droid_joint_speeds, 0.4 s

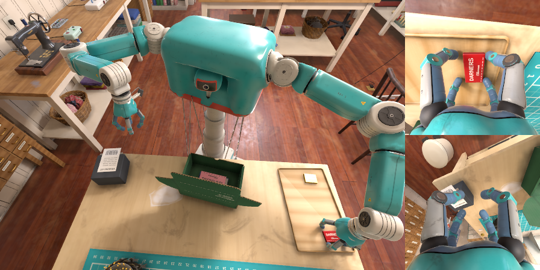R joints 76 56 -57 122 86 -98 35, 403 -186 1123, 17 0 -98, 69 71 12, 43, tips 0 -28 123, 28 0 123, 0 28 123, -28 0 123. L joints 36 86 -60 72 -81 65 65, 382 640 916, 0 -1 -100, 31 95 -1, 65, tips 0 38 123, 41 0 123, 0 -40 123, -40 0 123. Torso joints 543. Base. Camera 674 273 1683, -52 -27 -81, -44 90 -2

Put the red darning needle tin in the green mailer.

[0.00, 0.00, 0.00, 0.00, 0.00, 0.00, 0.00, 0.66, 0.000, 0.000, 0.000, 0.000, 0.000, 0.000, 0.000, 0.000, 0.000, 0.000, 0.000, 0.000, 0.00, 0.00, 0.00, 0.00, 0.00, 0.00, 0.00, 0.60, 0.000, -0.014, 0.000, -0.011, 0.000, 0.000, 0.000, 0.011, 0.000, 0.011, 0.000, 0.000, 0.000, 0.000, 0.000, 0.000]
